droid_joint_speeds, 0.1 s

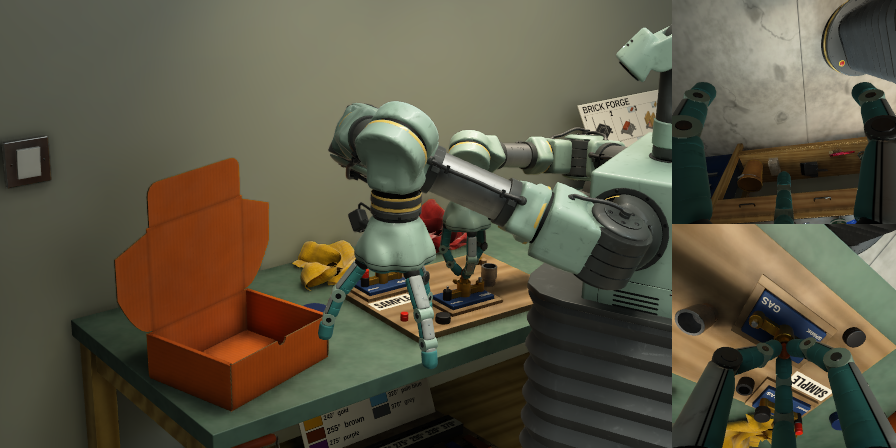R joints 73 44 -73 111 -143 124 130, 464 -212 86, 0 0 -100, 32 95 0, 7, tips 0 -11 146, 10 6 146, -10 6 146. L joints 113 20 62 105 18 128 91, 183 581 334, 0 0 -100, 0 -100 0, 142, tips 0 82 147, 71 -41 147, -71 -41 147. Torso joints 393. Base. Camera -419 1669 913, 50 -80 -33, -85 -53 0

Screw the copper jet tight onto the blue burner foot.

[-0.14, -0.04, 0.20, 0.01, -0.21, 0.22, 0.97, 1.00, 0.000, 0.000, 0.000, 0.000, 0.000, 0.000, 0.000, 0.000, 0.000, 0.00, 0.00, 0.00, 0.00, 0.00, 0.00, 0.00, 0.00, 0.000, 0.000, 0.000, 0.000, 0.000, 0.000, 0.000, 0.000, 0.000, 0.000, 0.000, 0.000, 0.00]
